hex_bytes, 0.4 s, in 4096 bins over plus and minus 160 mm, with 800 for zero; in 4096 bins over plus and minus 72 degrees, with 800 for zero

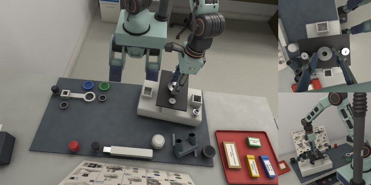R 180 581 438, -11 99 0, 5 0 100, 52. Base. Camera 767, 4 83 56, 100 -5 0

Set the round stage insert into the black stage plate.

7E07FC83E8007E4800A45800800800
